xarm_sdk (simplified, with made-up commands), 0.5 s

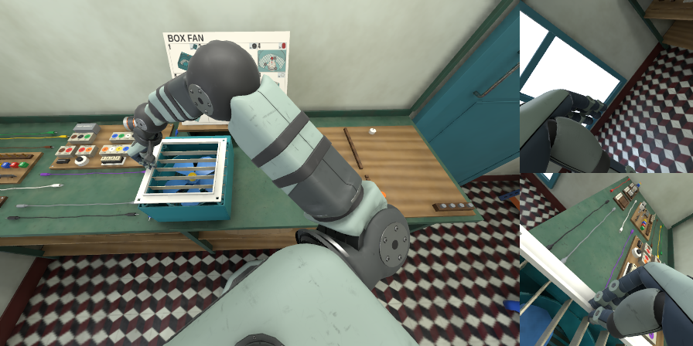R 582 41 169, -5 -3 -100, 65 76 -5, 0, tips 12 33 104, 21 42 105, 5 43 104, -8 36 47. L 141 590 168, 0 0 -100, -63 -78 0, 81, tips 13 10 103, 18 -89 104, 3 -89 105, -11 -90 102. Base. Head -37 57. Camera 110 -39 638, 43 -32 -84, -60 -80 0
right.set_servo_cartesian([581.8, 41.4, 169.3, -176.9, -1.2, 139.7])
right.set_gripper_position(0)
right.move_thumb(12.2, 32.9, 104.0)
right.move_index(20.6, 41.7, 105.4)
right.move_middle(5.0, 43.3, 104.0)
right.move_ring(-8.2, 35.7, 46.9)
left.set_servo_cartesian([141.1, 589.9, 168.3, 179.9, -0.1, -38.9])
left.set_gripper_position(850)
left.move_thumb(12.6, 10.3, 103.3)
left.move_index(17.7, -89.0, 104.3)
left.move_middle(3.4, -89.5, 105.3)
left.move_ring(-10.6, -90.1, 102.1)
base.move(0.0, 0.0, 0.0)
head.move(-36.6, 57.2)

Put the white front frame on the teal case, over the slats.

right.set_servo_cartesian([581.0, 41.5, 160.2, -178.3, -0.3, 139.7])
right.move_thumb(22.5, 79.8, 63.6)
right.move_index(10.4, 15.2, 88.6)
right.move_middle(2.8, 22.7, 88.6)
left.set_servo_cartesian([141.2, 589.9, 168.2, 179.9, 0.0, -38.9])
